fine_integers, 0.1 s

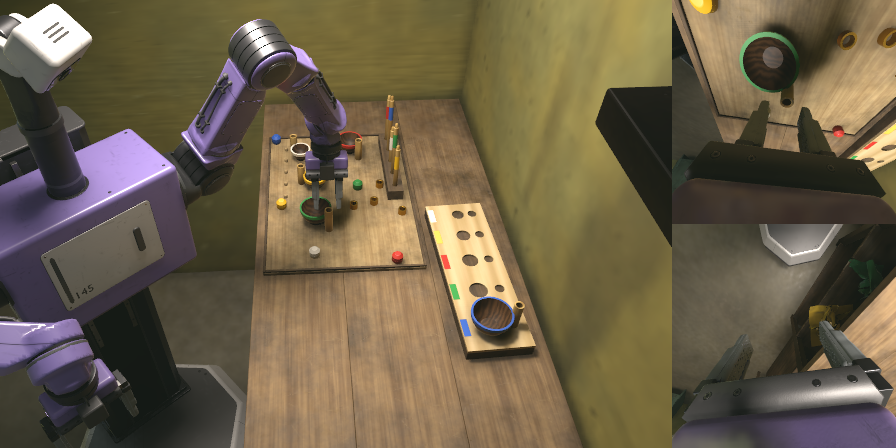R 355 -161 182, 0 0 -100, 0 100 0, 94. L 153 503 104, 19 -17 -97, 65 76 0, 42. Base. Camera 930 -194 1058, -52 49 -70, 68 73 0
35476,-16105,18158,-7,-31414,-5,9400,15273,50297,10436,10044,27145,-1356,4168,0,0,0

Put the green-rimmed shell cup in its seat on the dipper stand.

35474,-16108,18168,-7,-31418,-4,9400,15268,50383,10054,10045,27157,-1362,4168,1,0,1
